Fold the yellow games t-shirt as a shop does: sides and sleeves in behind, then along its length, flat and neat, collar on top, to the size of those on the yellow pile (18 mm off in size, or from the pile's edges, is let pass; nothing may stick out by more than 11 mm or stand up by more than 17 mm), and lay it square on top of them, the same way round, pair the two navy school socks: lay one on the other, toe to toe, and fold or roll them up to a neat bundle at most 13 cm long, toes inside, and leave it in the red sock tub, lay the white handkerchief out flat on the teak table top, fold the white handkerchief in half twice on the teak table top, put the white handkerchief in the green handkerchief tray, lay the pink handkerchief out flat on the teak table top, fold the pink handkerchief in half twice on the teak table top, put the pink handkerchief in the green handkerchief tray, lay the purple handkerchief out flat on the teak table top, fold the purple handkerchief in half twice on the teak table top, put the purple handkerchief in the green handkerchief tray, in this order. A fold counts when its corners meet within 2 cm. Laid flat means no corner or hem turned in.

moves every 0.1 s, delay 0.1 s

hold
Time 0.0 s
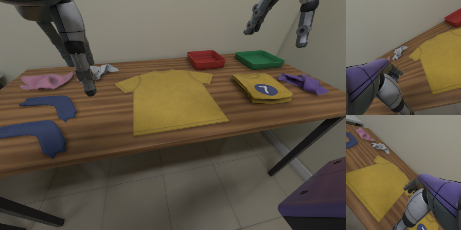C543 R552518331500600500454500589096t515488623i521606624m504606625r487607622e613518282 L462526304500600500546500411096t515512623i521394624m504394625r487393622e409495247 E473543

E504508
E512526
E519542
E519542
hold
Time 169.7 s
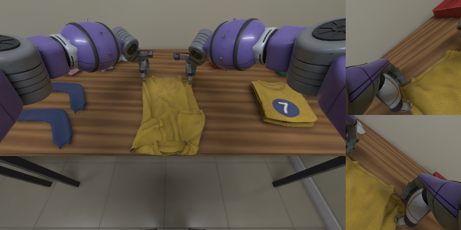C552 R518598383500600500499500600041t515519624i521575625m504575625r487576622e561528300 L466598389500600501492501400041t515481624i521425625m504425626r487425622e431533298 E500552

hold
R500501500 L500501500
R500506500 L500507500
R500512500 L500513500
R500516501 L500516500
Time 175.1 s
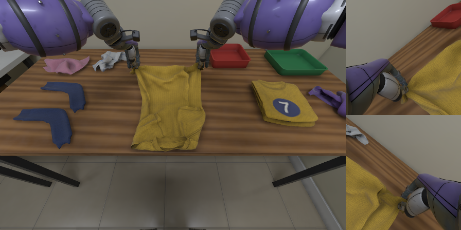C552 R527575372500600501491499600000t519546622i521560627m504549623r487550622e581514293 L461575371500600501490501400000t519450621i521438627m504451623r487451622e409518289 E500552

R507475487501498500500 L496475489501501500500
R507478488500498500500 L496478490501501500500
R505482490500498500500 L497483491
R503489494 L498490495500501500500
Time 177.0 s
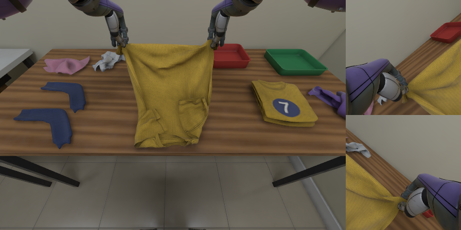C552 R532547358499600508485492599000t519546622i521560627m504549623r487550622e594502281 L459547358501600508487508401000t520450620i521438627m504451623r487451622e399508278 E500552

R502462482503499500500e509494489 L500463482503501500500
R502462482503498501500e509497490 L500462482503501500500
R502461482503498501500t503534478e508499492 L501460482503501499500e495492490
R502461481504499500500e506500494 L501460482504502499500e496495493
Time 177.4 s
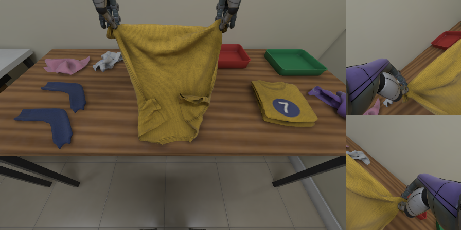C552 R533531351497599513484487598000t519546622i521561627m504549623r487550622e598499275 L459531350502599513485513402000t520450620i521438627m504450623r487451622e397502273 E500552

R502461482504499500500e505500495 L501461482504502499500e497496494
R502460483504498501500e503500496 L501460482504502499500e498496496
R502461483504497501500r500499500e503498496 L501461483504502499500e500497498
R502463484504497501500e502495495 L501463484504503499500e501497499
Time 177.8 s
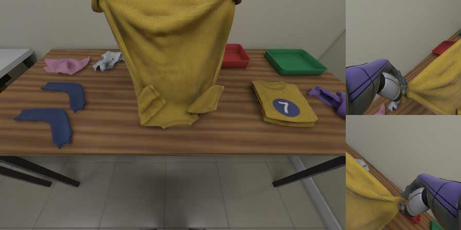C552 R533514343496598519482480596000t519547622i521561627m504549623r487550622e600499273 L459514343504598519483520403000t520450620i521438627m504451623r487451622e395500270 E500552

R501464484504498501500e500496497 L501464485504503499500e502497501
R501467485504498501500e499497500 L501466486504502500500e503497501
R501469487504498501500e497498502 L501469487504502500500e503494500
R502471489504498501500e497496501 L501471488504502499500e503493499
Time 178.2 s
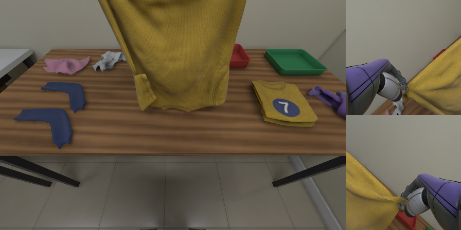C552 R534499337494596526478474594000t519547622i521561627m504549622r487549622e600497272 L460498336506597525480526406000t520450620i521438627m504451623r487451622e396498270 E500552

R501473489504498500500 L501473489504502499500e504496502
R501476490503498500500 L501477490503502499500e505496503
R501479492503499501500e496497502 L501479492503501499500
R500482493503499501500e495500505 L501481493503501500500
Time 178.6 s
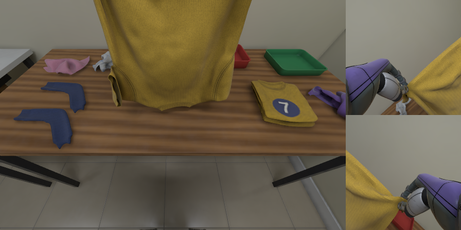C552 R535487332492595531476468592000t519547622i521561627m504549622r487549622e600495271 L460487332508595530477531408000t520450620i521438627m504451623r487451622e397496271 E500552

R500488495 L501487495502501500500
R501494498 L500494498
hold
hold
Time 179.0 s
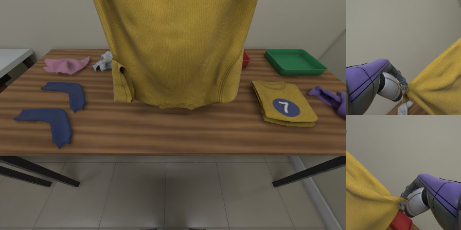C552 R535481330491594533475466591000t519547622i521561627m504549622r487549622e598494272 L461481330509594533477534409000t520450620i521438627m504451623r487451622e398494270 E500552

hold
hold
hold
hold
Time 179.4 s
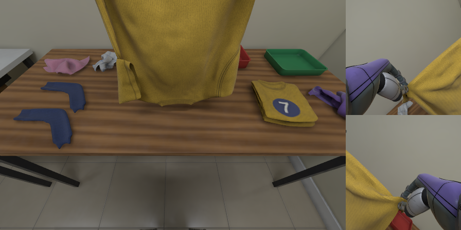C552 R535481330491594533475466591000t519547622i521561627m504549622r487549622e598494272 L461481330509594533477534409000t520450620i521438627m504451623r487451622e398494270 E500552

hold
hold
hold
hold
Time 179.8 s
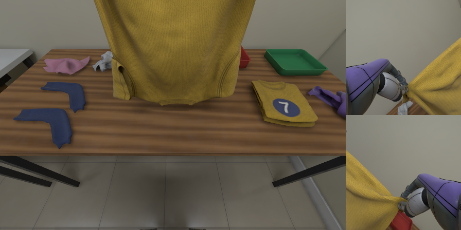C552 R535481330491594533475466591000t519547622i521561627m504549622r487549622e598494272 L461481330509594533477534409000t520450620i521438627m504451623r487451622e398494270 E500552

hold
hold
hold
hold
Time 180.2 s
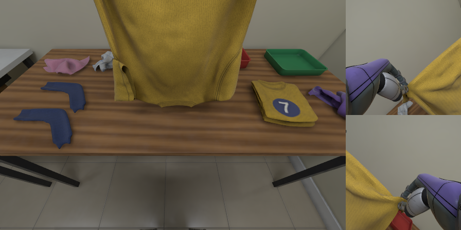C552 R535481330491594533475466591000t519547622i521561627m504549622r487549622e598494272 L461481330509594533477534409000t520450620i521438627m504451623r487451622e398494270 E500552

hold
hold
hold
hold
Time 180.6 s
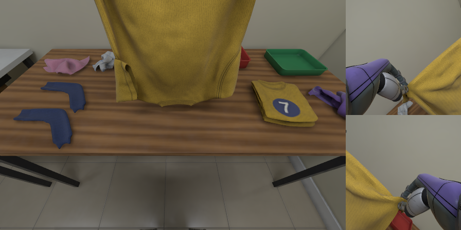C552 R535481330491594533475466591000t519547622i521561627m504549622r487549622e598494272 L461481330509594533477534409000t520450620i521438627m504451623r487451622e398494270 E500552

hold
hold
hold
hold
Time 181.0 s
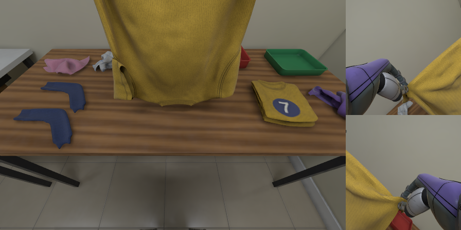C552 R535481330491594533475466591000t519547622i521561627m504549622r487549622e598494272 L461481330509594533477534409000t520450620i521438627m504451623r487451622e398494270 E500552

hold
hold
hold
hold
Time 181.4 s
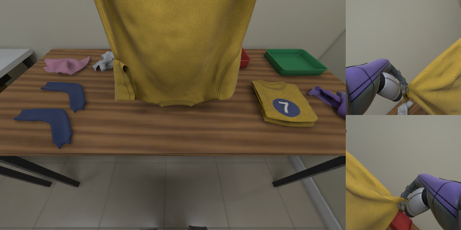C552 R535481330491594533475466591000t519547622i521561627m504549622r487549622e598494272 L461481330509594533477534409000t520450620i521438627m504451623r487451622e398494270 E500552

hold
hold
hold
B497498500
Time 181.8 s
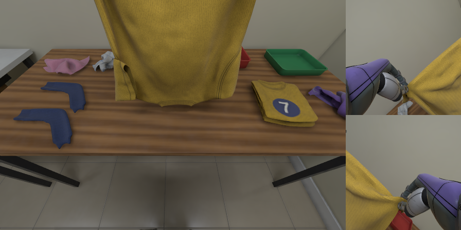C552 R535481330491594533475466591000t519547622i521561627m504548622r487549622e598494272 L461481330509594533477534409000t520450620i521438627m504451623r487451622e398494270 E500552

B486492500
B472485500
B460478500
B454475500
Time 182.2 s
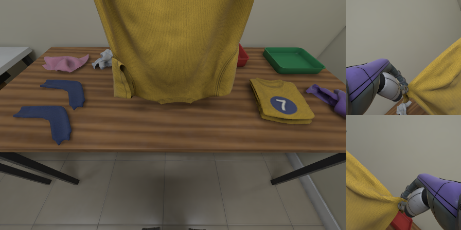C552 R535482330491594532475466591000t519547622i521561627m504548622r487549622e599494271 L461481330509594532477534409000t520450620i521438627m504451623r487451622e399494269 E500552

B454475500
B460479500
B472485500
B488493500
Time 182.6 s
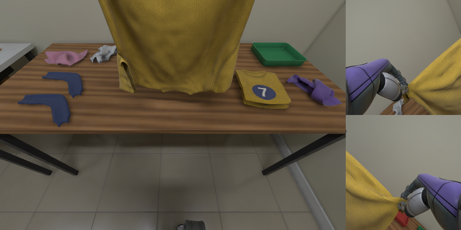C552 R535481330491594533475466591000t519547622i521561627m504548622r487549622e598494273 L461481330509594533477534409000t520450620i521438627m504451623r487451622e398494271 E500552

hold
R497502506
hold
hold
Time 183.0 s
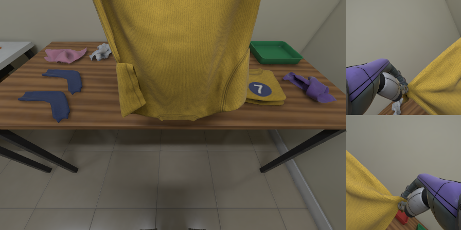C552 R535481330491594533475466591000t519547622i521561627m504548622r487549622e598494272 L461481330509594533477534409000t520450620i521438627m504451623r487451622e399494270 E500552

hold
hold
hold
hold
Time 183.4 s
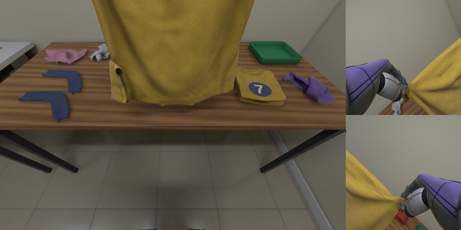C552 R535481330491594533475466591000t519547622i521561627m504548622r487549622e598494272 L461481330509594533477534409000t520450620i521438627m504451623r487451622e398494270 E500552

hold
hold
R501507497499500500500 L501507497499500500500
R503513493498500499500 L503514493498500501500
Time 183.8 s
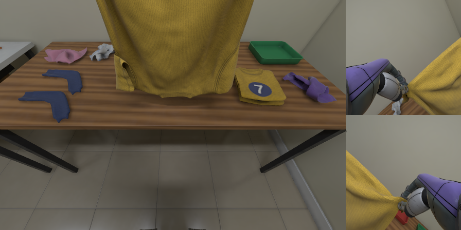C552 R535481330491594533475466591000t519547622i521561627m504548622r487549622e598494272 L461481330509594533477534409000t520450620i521438627m504451623r487451622e398494270 E500552

R503517492497500499500 L503517492497500501500
R502517493497499499500 L502518492497500501500
R501518496496499499500 L501520495497500501500
R500520498496500499500 L500520497496500501500
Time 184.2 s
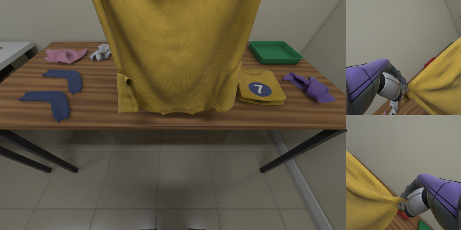C552 R536488327492595530475469592000t519547622i521561627m504548622r487549622e601497271 L462488327507595530476531408000t520450620i521438627m504451623r487451622e396496270 E500552

R496520500497500500500 L496520500
R490520501498500500500 L490520502498500500500
R483520503498500499500 L483520503498500500500
R479519505498500499500 L478520505497500501500
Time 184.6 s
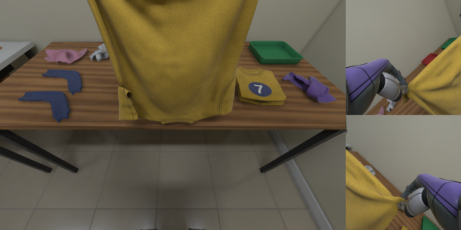C552 R534497327493596525474473593000t519547622i521561627m504548622r487549622e602501272 L460497326507596526476527407000t520450620i521438627m504451623r487451622e393501269 E500552

R477520508498500499500e490501511 L478520508
R480521512498500500500e489501511 L480520512498500500500e489512490
R485521516498500500500 L485521516498500500500
R490522521498501500500 L490521521498499501500
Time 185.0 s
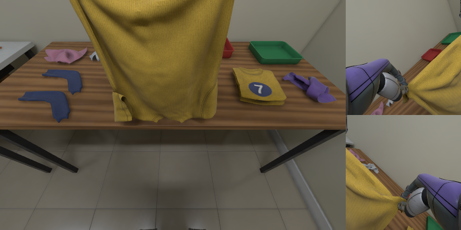C552 R525505330494597523474477594000t519547622i521561627m504548622r487549622e598501277 L451505329506597523476523406000t520450620i521438627m504451623r487451622e388507265 E500552

R491521528498502499500 L491522528497498501500
R491522534497502499500 L491522534498498501500
R490522537498502500500 L489522537498498501500
R489524538498502500500 L490523539498498500500
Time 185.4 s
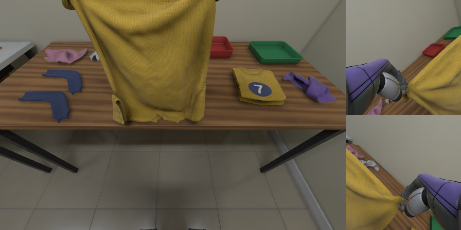C552 R521514341495598519476481595000t519547622i521561627m504548622r487549622e592505283 L446514340505598519478520405000t520450620i521438627m504451623r487451622e389511267 E500552

R490525537498503499500e481507514 L491524537498497500500e508506513
R491526536 L491526535498497501500e508506511
R493525534499502500500 L493526533499498501500e509507512
R496527534498502500500 L496528534499498501500
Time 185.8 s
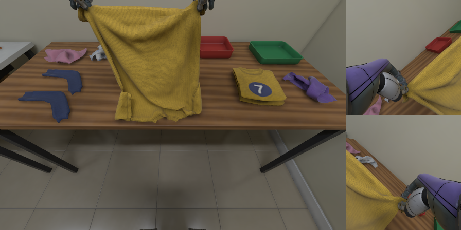C552 R516525357497599516479484596000t519547622i522561627m504548622r487549622e584508290 L442525356503599515481516403000t520450620i521438627m504451623r487451622e392514273 E500552

R498527533498502500500 L499528534498498500500
R500528532499502500500 L500528532498498500500
R501528531499502500500 L501527531499498501500
R502527530499502499500 L501526529499498501500
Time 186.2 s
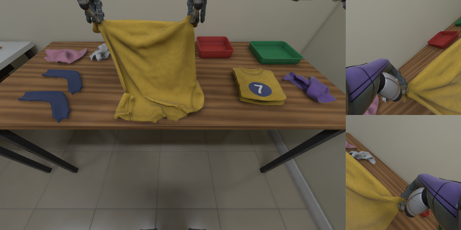C552 R515537371497599512482488598000t519547622i522561627m504548622r487549622e576514294 L441537370503599512483512402000t520450620i521438627m504451623r487451622e399518281 E500552

R503526529499502499500 L502526528499498500500
R503524527499501500500 L503524527499498500500
R503522524499501500500 L503522524499499500500
R502520521499501500500 L503520521499499501500
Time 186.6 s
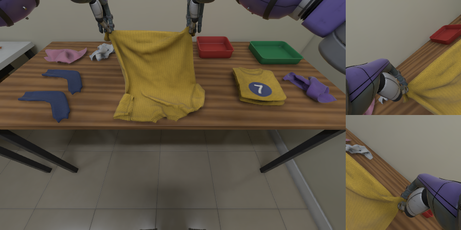C552 R516548383499600509484490598000t519547622i522561627m504548622r487549622e568519298 L442548382502600510486510401000t520450620i521438627m504451623r487451622e407521288 E500552

R501512513 L502513513
R501504504
R501500500501501500500
hold
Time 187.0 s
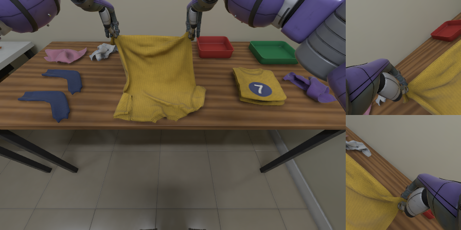C552 R517554389499600508484492598000t519547622i522561627m504548622r487549622e563522299 L443554388501600508487508401000t520450620i521438627m504451623r487451622e413523291 E500552

hold
hold
hold
hold
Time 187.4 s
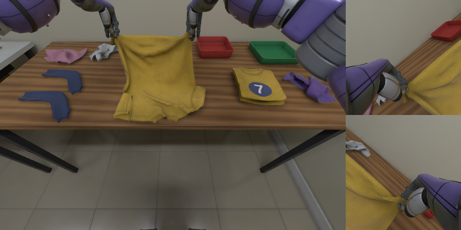C552 R517554389499600509485491599000t519547622i522561627m504548622r487549622e563522300 L443554388501600509487509401000t520450620i521438627m504451623r487451622e413523291 E500552

R500499500
hold
hold
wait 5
Re501496499
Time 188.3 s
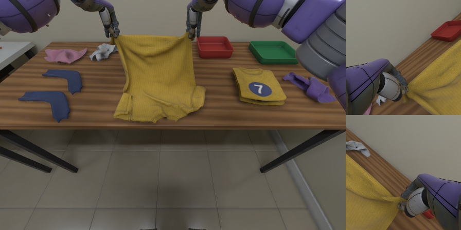C552 R517553389499600509485491599000t519547622i522561627m504548622r487549622e563522300 L443554388501600509487509401000t520450620i521438627m504451623r487451622e413523291 E500552

R500500499 B501500500
R501500498 L500500498 B502501500
R501501497 L501501497 B503501500
R501500497 L500500497 B504501500
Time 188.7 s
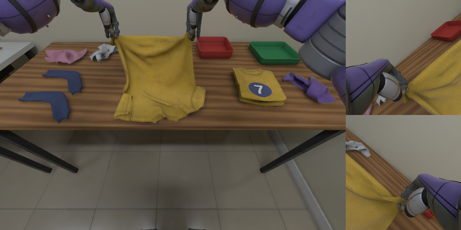C552 R517554388499600509485491598000t519547622i522561627m504548622r487549622e564521299 L443554388501600509487509401000t520450620i521438627m504451623r487451622e413523291 E500552

R501500495 L501500496 B505501500
R502500494 L502500495 B505501500
R502500494 L502500493 B506502500
R502500493 L501500492 B507502500
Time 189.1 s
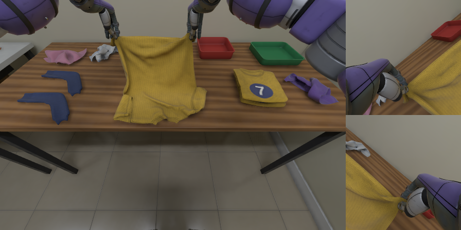C552 R517554386499600509485491598000t519547622i522561627m504548622r487549622e567521298 L443554386501600509487509401000t520450620i521438627m504451623r487451622e411524290 E500552

R502500492 L502500492e492497494 B508502500
R503501492 L502500492 B509502500
R503500490 L503499490 B510502500
R503500489 L502500489 B510502500
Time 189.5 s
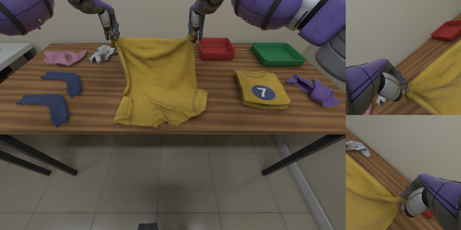C552 R518554383499600509485491598000t519547622i522561627m504548622r487549622e570521297 L444553382501600509487509401000t520450620i521438627m504451623r487451622e408523288 E500552

R503500489 L502501489 B511503500
R503500488 L503500489 B512503500
R503500488 L503500488 B513503500
R504500488 L504501487 B513503501
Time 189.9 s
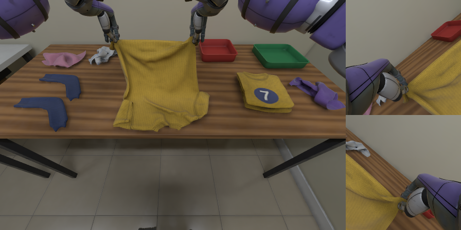C552 R520554378499600509485491598000t519547622i522561627m504548622r487549622e576522295 L445554377501600509487509401000t520450620i521438627m504451623r487451622e405523285 E500552

R504499486 L504500486 B514504501
R504500485 L503500485 B514504500
R503500485e511497495 L503500486 B514504500
R504500485e513496493 L504500485 B515504500
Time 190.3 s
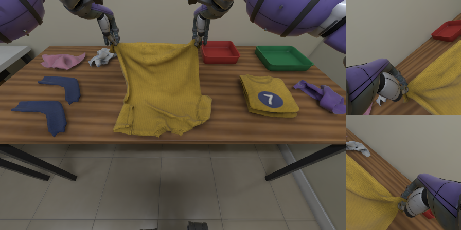C552 R521554372499600509485491598000t519547622i522561627m504548622r487549622e581522293 L447554371501600509487509401000t520450620i521438627m504451623r487451622e401524282 E500552

R505499484 L505499484 B516504500
R504501484499500500500 L504500484 B516504500
R504499484 L505500484 B516504500
R504500483 L504500483e493497493 B517504500
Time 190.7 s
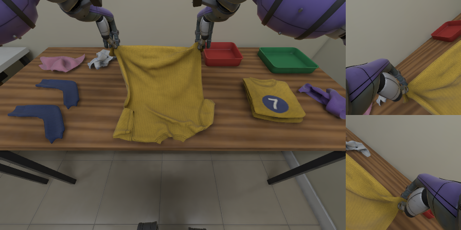C552 R523553365499600509485491599000t519547622i522561627m504548622r487549622e586521290 L449553364501600509487509401000t520450620i521438627m504451623r487451622e398524279 E500552

R505500483 L504500483e494496494 B517504500
R505501484 L504500484 B517504500
R504500483 L505501483 B517504500
R505499483 L505499483 B517504500
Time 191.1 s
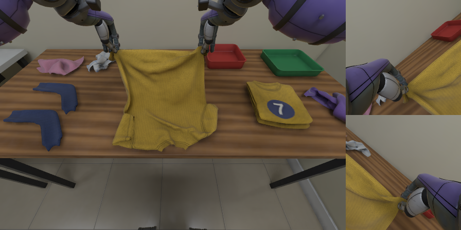C552 R525553357499600509485491599000t519547622i522561627m504548622r487549622e591521287 L451553357501600509487509401000t520450620i521438627m504451623r487451622e395523276 E500552

R505500483 L504500483 B517504501
R505500483 L504500483 B517504501
R504500483 L504500483 B517504500
R504500482 L505500483 B517505500
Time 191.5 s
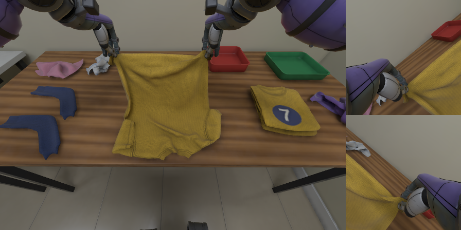C552 R527553350499600509485491599000t519547622i522561627m504548622r487549622e596522284 L453553350501600509487509401000t520450620i521438627m504451623r487451622e392523273 E500552

R504500483e509497492 L505500483 B517505500
R504500484e510496491 L504500484 B516504500
R505500484 L504500484 B516504500
R505500484 L505501484 B516504500
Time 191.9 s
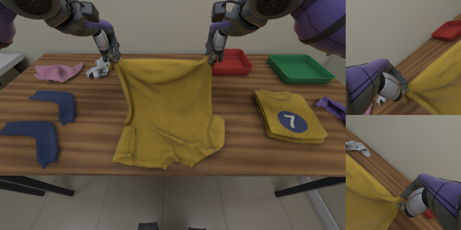C552 R529554343499600509485491598000t519547622i522561627m504548622r487549622e600522280 L455554343501600509487509401000t520450620i521438627m504451623r487451622e390523271 E500552

R504500484 L504500484 B516504500
R503500485 L503500485 B515503500
R504500485 L504499485 B515503500
R504500485 L504499486 B515504500
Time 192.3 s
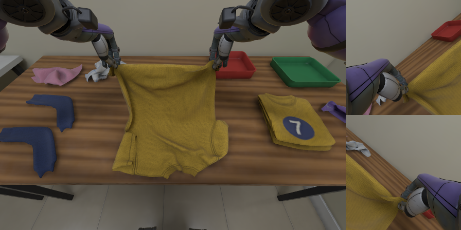C552 R530554336499600509485491599000t519547622i522561627m504548622r487549622e603522277 L456554336501600509487509401000t520450620i521438627m504451623r487451622e389523269 E500552

R504500486 L503500487 B514504500
R503500487 L503500487 B513503501
R503500488 L503500487 B512503501
R504500488 L504500488 B511503500
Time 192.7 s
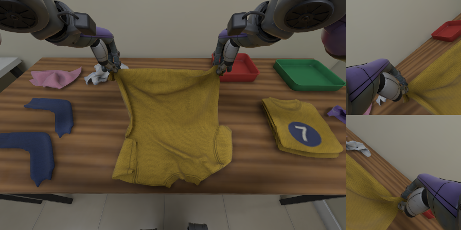C552 R532554330499600509485491599000t519547622i522561627m504548622r487549622e606522274 L458554330501600509487509401000t520450620i521438627m504451623r487451622e388523268 E500552

R503500488 L503500489 B511503500
R502500490 L502500490 B511503500
R503500491 L502500490 B510502500
R502500491 L503500491e497495497 B509502500
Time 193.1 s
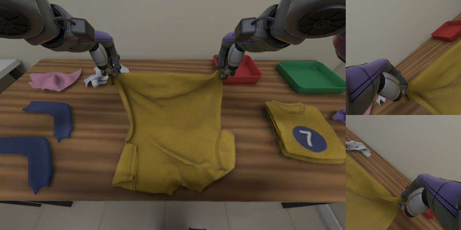C552 R533554326499600509485491599000t519547622i522561627m504548622r487549622e608522272 L459554326501600509487509401000t520450620i521438627m504451623r487451622e387523267 E500552

R502500492 L503500492e498496498 B508502500
R502499493e503498496 L502500493 B507502500
R502500494e502496496 L501500494 B506501500
R502500494 L501499495 B505501500
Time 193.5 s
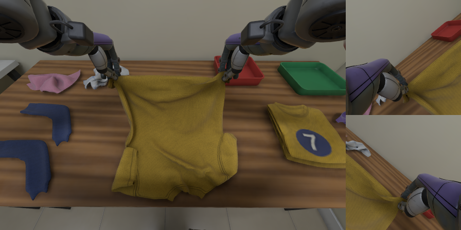C552 R534553323499600509485491599000t519547622i522561627m504548622r487549622e609522270 L460554322501600509487509401000t520450620i521438627m504451623r487451622e387522267 E500552

R501501495 L501500495 B505501500
R501499496 L501500496 B504501500
B503501500
R501500498 L501500498
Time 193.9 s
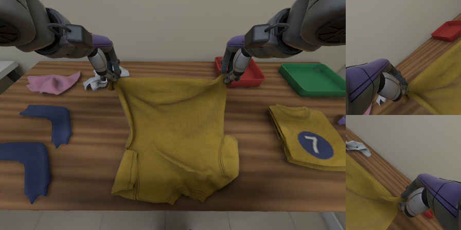C552 R534554321499600509485491599000t519547622i522561627m504548622r487549622e610521269 L460554321501600509487509401000t520450620i521438627m504451623r487451622e386522266 E500552

hold
hold
hold
hold
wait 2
